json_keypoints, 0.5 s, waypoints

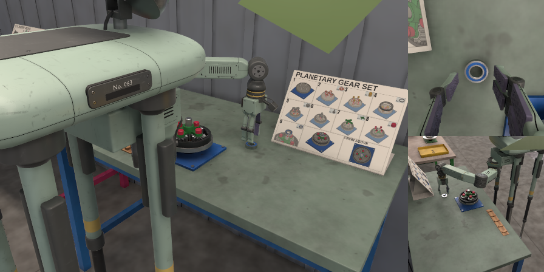R 697 -38 53, 0 0 -100, -100 0 0, 57. Base. Camera -328 -575 600, 72 54 -44, 60 -80 1
{"arm": {"points": [697.2, -38.2, 173.3, 735.9, -37.8, 53.3, 658.7, -37.6, 53.3]}, "base": [0.0, 0.0, 0.000]}

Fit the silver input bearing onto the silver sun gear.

{"arm": {"points": [696.7, -37.3, 141.1, 735.8, -37.2, 21.3, 658.6, -37.0, 21.0]}, "base": [-0.1, 0.1, 0.000]}
